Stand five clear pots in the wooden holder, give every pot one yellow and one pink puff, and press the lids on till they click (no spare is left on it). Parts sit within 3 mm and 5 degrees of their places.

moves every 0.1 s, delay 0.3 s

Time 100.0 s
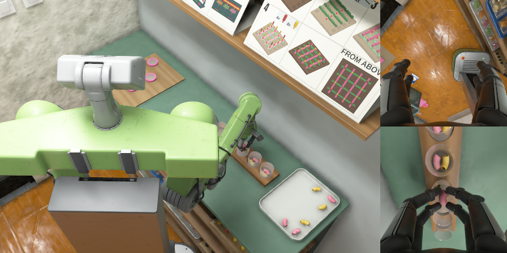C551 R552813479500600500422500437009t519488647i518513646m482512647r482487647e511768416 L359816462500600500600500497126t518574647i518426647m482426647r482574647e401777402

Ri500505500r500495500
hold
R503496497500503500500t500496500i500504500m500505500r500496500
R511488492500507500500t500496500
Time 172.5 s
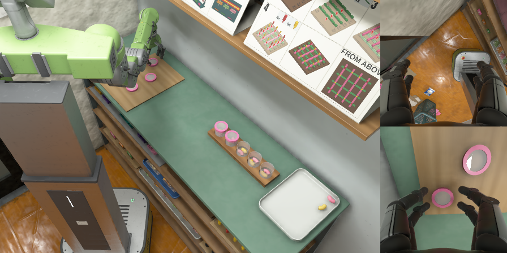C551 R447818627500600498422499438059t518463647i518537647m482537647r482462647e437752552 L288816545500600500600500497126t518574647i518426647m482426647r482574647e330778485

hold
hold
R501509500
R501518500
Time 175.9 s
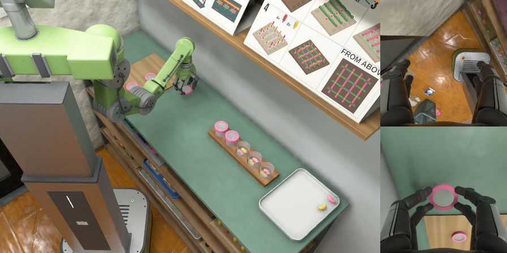C551 R496814559499600501422500438042t519471646i518529646m482529646r482470646e447772502 L289816545500600500600500497126t518574647i518426647m482426647r482574647e330778485

R541493442
R541492442
R541492441
R541492441
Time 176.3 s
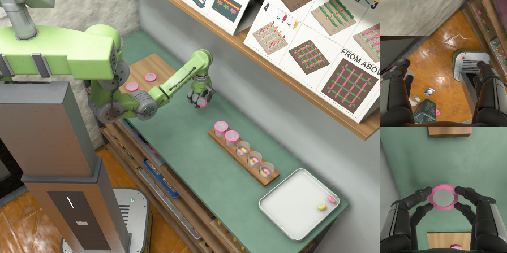C551 R513811535499600501422500437042t519471646i518529646m482529646r482470646e451770495 L289816545500600500600500497126t518574647i518426647m482426647r482574647e330778485

R541492442
R541492442i501472490m501472490r501527491
R541493442i501472490m501472490r501527491
R538494445i501472490m501472490r501527491
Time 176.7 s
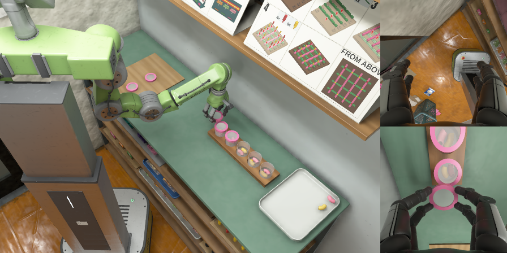C551 R530809511499600501422500438042t519471646i518529646m482529646r482470646e461765490 L289816545500600500600500497126t518574647i518426647m482426647r482574647e330778485

R533496451i501472490m501472490r501527491
R525499463i501472490m501472490r501527491
R517501475i502472490m502472490r502527491
R508501487i502472490m502472490r502527491
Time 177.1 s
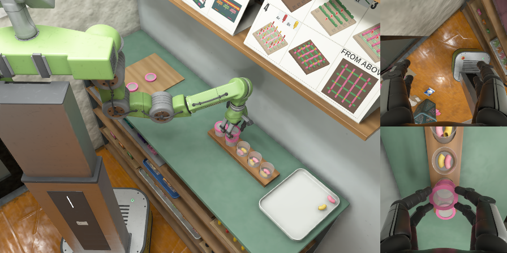C551 R547806488499600501422499438042t519471646i518529646m482529646r482470646e474760484 L289816545500600500600500497126t518574647i518426647m482426647r482574647e330778485

Ri502472490m502472490r502527491
Ri502472490m502472490r502527491
R499499500i502472490m502472490r502527491
Ri502472490m502472490r502527491
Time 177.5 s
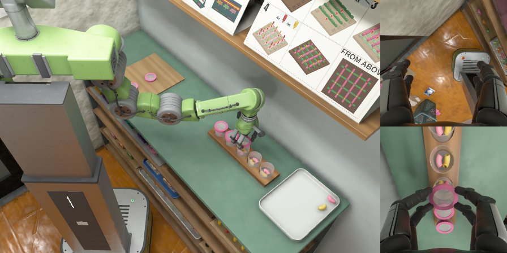C551 R553807479499600500422499438042t519471646i518529646m482529646r482470646e478759481 L289816545500600500600500497126t518574647i518426647m482426647r482574647e330778485

Ri502472490m502472490r502527491
R501502498502500501500i502472490m502472490r502527491
R503507495506500504500t499519494i502472490m502472490r502527491
R503510494508500506500i502472490m502472490r502527491
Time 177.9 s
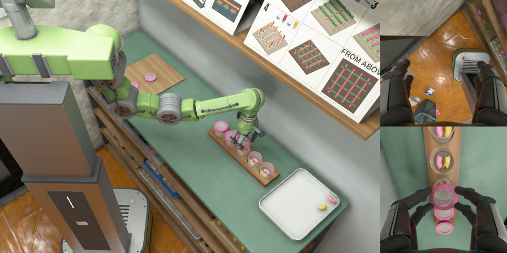C551 R553807479500600500422500438042t519471646i518529646m482529646r482470646e478759481 L289816545500600500600500497126t518574647i518426647m482426647r482574647e330778485

R502510495508500506500i502472490m502472490r502527491
R501509498506500504500i502472490m502472490r502527491
R499506499503500502500i502472490m502472490r502527491
R498504500i502472490m502472490r502527491
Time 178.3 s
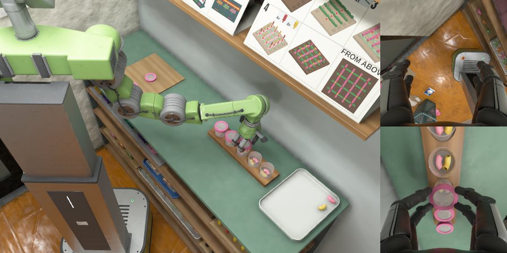C551 R554811478492599510422500437042t519471646i518529646m482529646r482470646e483757478 L289816545500600500600500497126t518574647i518426647m482426647r482574647e330778485

R498503500i502472490m502472490r502527491
R497502502i502472490m502472490r502527491
R497501503i502472490m502472490r502527491
R497500503499500499500i502472490m502472490r502527491
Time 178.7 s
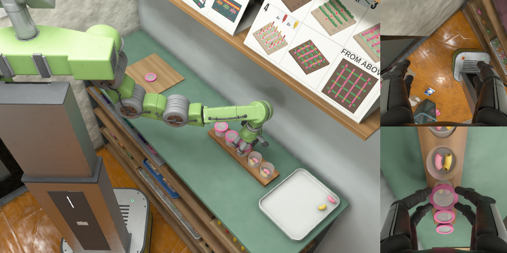C551 R554814478490599512422500437042t519471646i518529646m482529646r482470646e484757477 L289816545500600500600500497126t518574647i518426647m482426647r482574647e330778485

R497500503497500497500i502472490m502472490r502527491
R497501502495500496500i502472490m502472490r502527491
R497502502494500495500i502472490m502472490r502527491
R497503501494500495500i502472490m502472490r502527491
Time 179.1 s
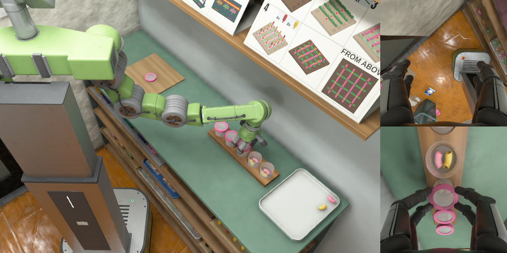C551 R553814479492599510422500437042t519471646i518529646m482529646r482470646e482759479 L289816545500600500600500497126t518574647i518426647m482426647r482574647e330778485

R498503500494500496500i502472490m502472490r503527491
R500503499496500497500i503472490m503472490r503527491
R500505499i503472490m503472490r503527491
R500508499i503472490m503472490r503527491
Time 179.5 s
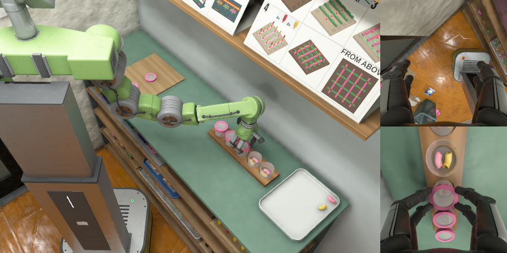C551 R553815480499600502422500437042t519471646i518529646m482529646r482470646e477762481 L289816545500600500600500497126t518574647i518426647m482426647r482574647e330778485

R499510499i503472491m503472491r503527491
R499511499i503472491m503472491r503527491
Ri503472491m503472491r503527491
Ri503472491m503472491r503527492
